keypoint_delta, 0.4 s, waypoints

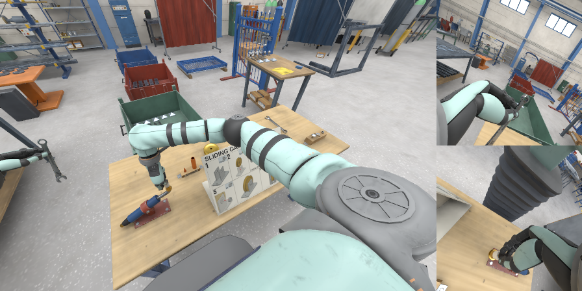R -210 502 300, -7 93 36, 17 37 -91, 6, tips 13 30 104, 20 46 106, 5 52 105. L -475 300 261, 50 31 81, 85 -1 -53, 0, tips 13 -33 104, 19 -44 105, 5 -42 105. Base. Head -29 46. Camera 712, 0 72 70, 100 0 0

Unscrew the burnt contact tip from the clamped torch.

R531500523427503441451498471t500509497i499496499m500494498 L500500500t501470484i497516492m498515490 B500500500 E500499
